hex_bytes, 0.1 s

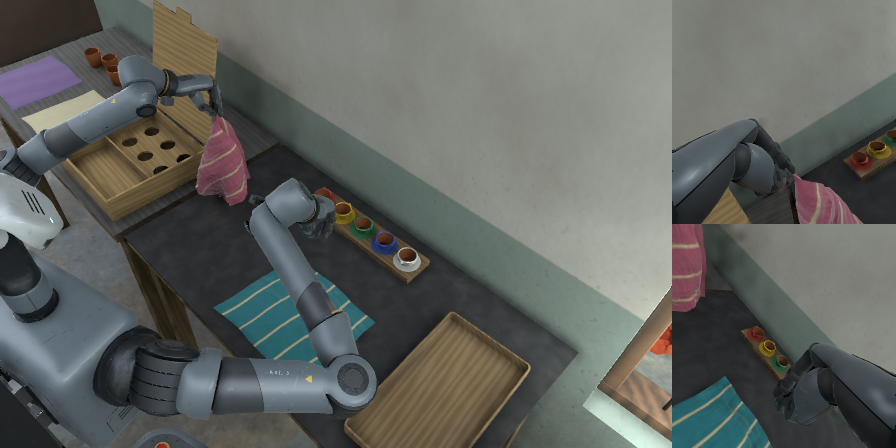R -49 933 847, -1 100 -1, 47 1 88, 0, tips 15 41 121, 24 51 125, 6 50 124, -13 51 121. L -294 823 1152, 32 94 10, -68 30 -67, 0, tips 16 -41 124, 24 -49 125, 6 -47 124, -13 -47 121. Base. Camera 1945, 0 73 68, 100 0 0

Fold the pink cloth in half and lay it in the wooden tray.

800800800800800800FFF8008008008008008008008008008008008008BE7DC7B87FC7C47FDFFF800800800800800800800800800800800800800800800
